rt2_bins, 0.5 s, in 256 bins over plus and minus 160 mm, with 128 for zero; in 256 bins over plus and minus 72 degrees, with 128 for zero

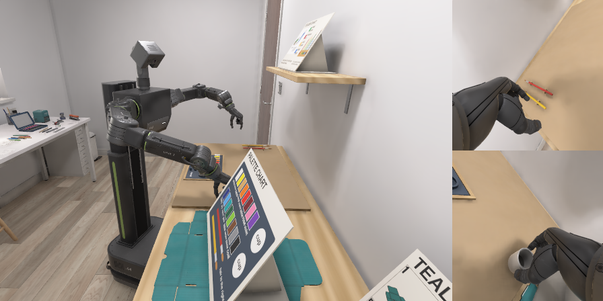R 624 -297 42, 0 0 -100, 76 64 0, 23, tips 13 14 104, 12 62 106, 5 36 62, -8 34 55, -18 33 50. L 462 340 140, 0 0 -100, -100 2 0, 27, tips 12 -12 105, 13 -67 106, 6 -36 62, -8 -34 55, -18 -33 50. Base. Camera 921 -1113 563, -32 88 -36, 94 35 3

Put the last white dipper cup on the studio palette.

0 115 149 153 128 128 141 235 129 135 127 129 122 127 128 128 124 128 128 125 129 128 125 128 128 128 128 128 128 168 128 128 128 128 128 128 128 128 128 128 128 128 128 128 128 128 128 128
